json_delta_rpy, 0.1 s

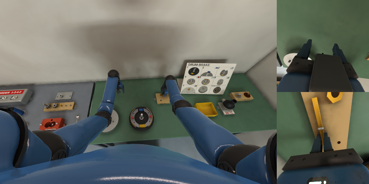R 625 -209 889, 0 0 -100, -99 -14 0, 11. L 580 209 967, 0 0 -100, 21 -98 0, 74. Base. Camera 99 4 1747, 53 3 -85, 6 -100 0

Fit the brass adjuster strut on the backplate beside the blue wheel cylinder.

{"right": {"position": {"x": 0.1, "y": 0.0, "z": 7.9}, "grip": 0.00}}
